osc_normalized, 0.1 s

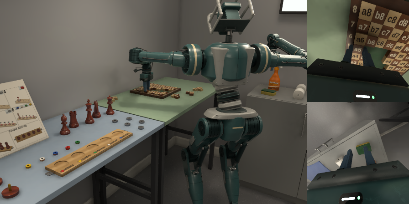R 260 -441 1012, 1 -1 -100, 87 50 0, 34. L 450 396 841, 0 -1 -100, 72 -69 1, 28. Base. Camera -1450 742 1373, 93 -19 -31, -20 -98 2

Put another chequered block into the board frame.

[0.000, 0.000, 0.000, 0.000, 0.000, 0.000, 0.38, -0.001, 0.006, -0.012, 0.000, 0.000, 0.000, 0.68, 0.000, 0.000, 0.000]
